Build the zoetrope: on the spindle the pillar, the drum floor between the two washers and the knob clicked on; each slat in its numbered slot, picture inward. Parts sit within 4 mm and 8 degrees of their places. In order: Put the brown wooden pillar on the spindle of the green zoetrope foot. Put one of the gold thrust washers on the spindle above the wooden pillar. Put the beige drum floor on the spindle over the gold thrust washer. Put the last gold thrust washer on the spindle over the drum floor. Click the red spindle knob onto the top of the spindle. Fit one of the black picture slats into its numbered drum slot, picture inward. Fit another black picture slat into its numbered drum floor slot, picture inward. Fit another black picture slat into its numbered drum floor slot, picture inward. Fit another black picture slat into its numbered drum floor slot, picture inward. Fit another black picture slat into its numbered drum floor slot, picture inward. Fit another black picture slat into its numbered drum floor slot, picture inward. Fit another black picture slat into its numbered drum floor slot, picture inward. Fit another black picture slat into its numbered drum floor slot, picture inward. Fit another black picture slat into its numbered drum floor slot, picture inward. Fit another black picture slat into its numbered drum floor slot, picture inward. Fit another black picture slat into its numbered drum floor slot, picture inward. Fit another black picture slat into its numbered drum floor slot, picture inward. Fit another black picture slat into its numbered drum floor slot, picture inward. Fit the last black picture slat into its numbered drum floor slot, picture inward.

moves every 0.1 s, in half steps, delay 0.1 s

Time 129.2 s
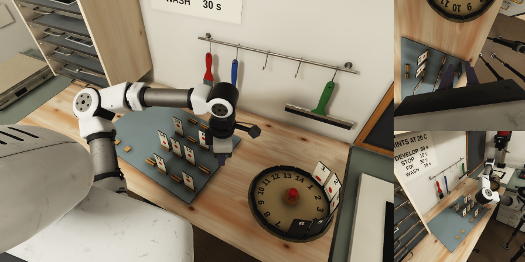C548 R507654359500600500513500401026e419612374

R465512537502422500500e457502483
R466512539500422500500e459498481
R465512537500422500500e464510488
R465512537500422502500e466506485
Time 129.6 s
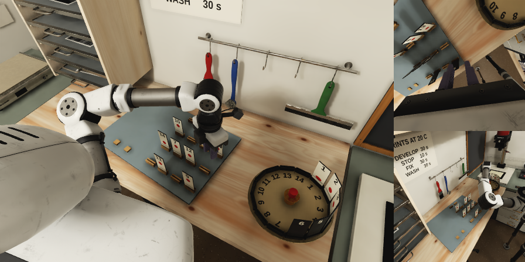C548 R501656366500600500560500420026e412613372

R466512539500422502500
R468512538500422500500e468504485
R468512538500422500500e469514491
R466514540500422500500e471500482
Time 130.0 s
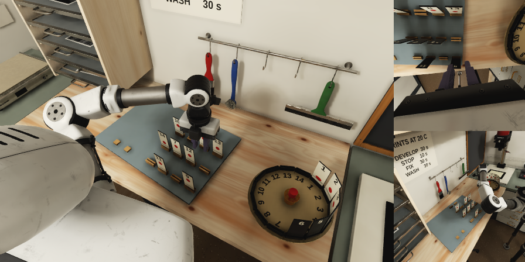C548 R493659375500600500597500474026e403615368

R464514541502422500500e472506484
R462516541502422500500e473518490
R460518548500422500500e474510485
R452524558500420500500e472496476
